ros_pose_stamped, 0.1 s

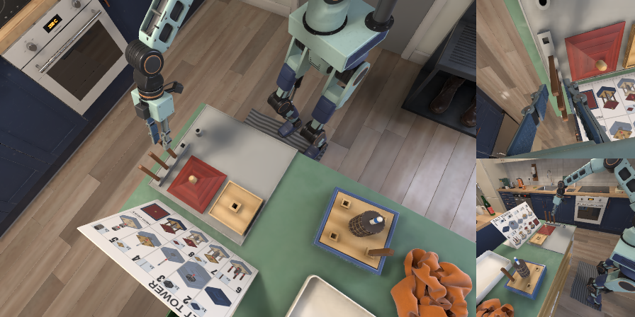R 723 -12 160, 36 12 -92, -33 95 0, 33. Base. Camera 679 473 879, -13 -35 -93, -78 62 -13
pose: {position: {x: 0.7232, y: -0.0123, z: 0.1604}, orientation: {x: -0.162, y: 0.967, z: 0.031, w: 0.192}}
gripper: {position: 0.0331}
base: {forward: 0.0000, left: 0.0000, turn_left: 0.000}

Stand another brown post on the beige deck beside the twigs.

pose: {position: {x: 0.7250, y: -0.0113, z: 0.1554}, orientation: {x: -0.162, y: 0.967, z: 0.030, w: 0.193}}
